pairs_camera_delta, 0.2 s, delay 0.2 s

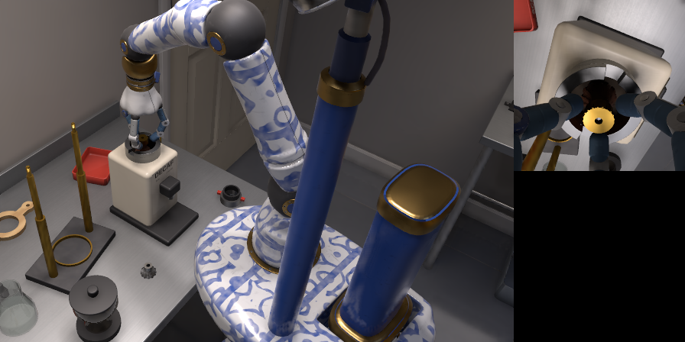R -270 -80 1268, -11 73 67, 74 51 -43, 33, tips 0 -24 146, 21 12 146, -22 12 146. Base. Camera 1073, 11 -74 -67

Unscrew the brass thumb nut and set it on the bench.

rotation rx=+0.0 ry=-0.1 rz=-0.1 grip=-13 thumb thumb_x=+0 thumb_y=+7 thumb_z=+0 index index_x=-7 index_y=-4 index_z=+0 middle middle_x=+6 middle_y=-3 middle_z=+0 | base forward=+0 left=+0 turn_left=+0.0
